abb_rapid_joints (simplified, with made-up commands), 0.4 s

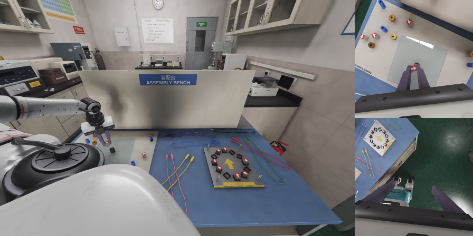R joints 150 32 -101 85 -39 115 -120, 335 -163 525, 0 0 -100, 0 -100 0, 128. L joints 71 131 -97 100 -93 60 59, 93 713 99, 1 21 -98, 100 -5 -1, 19. Torso joints 404. Base. Head 54 32. Camera 123 72 575, 50 68 -53, 81 -59 0
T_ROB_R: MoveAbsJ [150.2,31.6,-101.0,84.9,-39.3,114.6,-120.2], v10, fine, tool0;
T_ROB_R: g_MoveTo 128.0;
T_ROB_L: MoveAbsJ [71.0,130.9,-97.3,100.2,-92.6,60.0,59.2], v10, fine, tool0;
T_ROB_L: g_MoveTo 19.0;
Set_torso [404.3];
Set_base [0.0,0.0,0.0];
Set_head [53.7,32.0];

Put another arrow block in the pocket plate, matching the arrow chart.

T_ROB_L: MoveAbsJ [68.7,123.5,-91.7,113.3,-99.5,63.3,71.8], v400, fine, tool0;
T_ROB_L: g_MoveTo 0.0;
Set_base [0.1,0.0,0.0];
